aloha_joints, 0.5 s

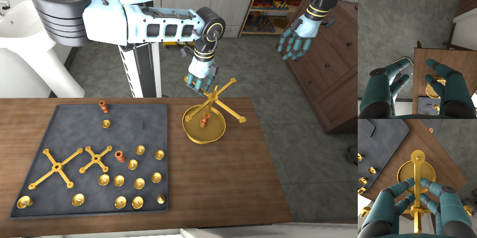R joints 82 17 -99 95 78 -77 -23, 438 9 241, 6 3 -100, -22 98 2, 5, tips 19 -10 130, 19 11 131, -19 11 131, -19 -10 131. L joints 100 64 -109 89 -86 79 -5, 503 380 299, 0 0 -100, 88 -47 0, 32, tips 19 24 131, 19 -24 131, -19 -24 131, -19 24 131. Torso joints 852. Base. Camera 730 -297 686, -42 32 -85, 54 84 5
[1.740, 1.125, -1.910, 1.552, -1.493, 1.380, -0.080, 0.29, 0.019, 0.024, 0.131, 0.019, -0.024, 0.131, -0.019, -0.024, 0.131, -0.019, 0.024, 0.131, 1.439, 0.293, -1.725, 1.655, 1.369, -1.346, -0.397, 0.04, 0.019, -0.010, 0.130, 0.019, 0.011, 0.131, -0.019, 0.011, 0.131, -0.019, -0.010, 0.131, 0.852, 0.000, 0.000, 0.000]

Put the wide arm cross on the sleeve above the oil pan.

[1.740, 1.126, -1.910, 1.554, -1.494, 1.380, -0.079, 0.29, 0.019, 0.024, 0.131, 0.019, -0.025, 0.131, -0.019, -0.024, 0.131, -0.019, 0.025, 0.131, 1.285, 0.228, -1.846, 1.494, 1.232, -1.169, -0.415, 0.00, 0.018, 0.016, 0.115, 0.019, -0.029, 0.099, -0.019, -0.032, 0.095, -0.019, 0.031, 0.098, 0.852, 0.000, 0.000, 0.000]
